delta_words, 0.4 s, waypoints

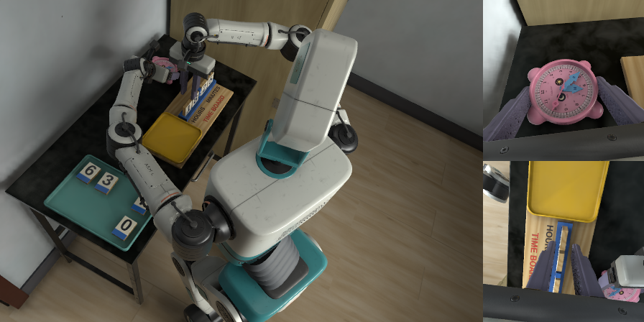R 6 942 821, 0 100 -1, -90 0 44, 26. L -97 1052 1009, 24 68 69, 94 0 -33, 103. Base. Camera 1072, 16 84 52, 98 -19 0

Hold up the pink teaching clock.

R right 0 L up 1 near 1 close 10 B500500500
